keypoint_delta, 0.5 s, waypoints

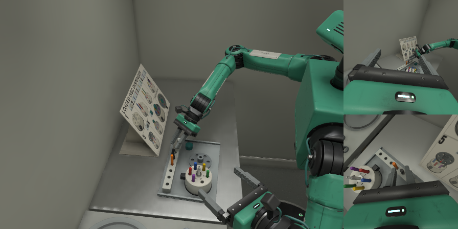R -5 856 849, -54 73 -43, -62 0 78, 25. L 109 560 418, -58 7 81, 82 3 58, 110. Base. Camera 1777, -2 63 78, 100 2 0

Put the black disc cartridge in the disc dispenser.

R492531495500499499500499499 L500500500500500501500500501 B500500500
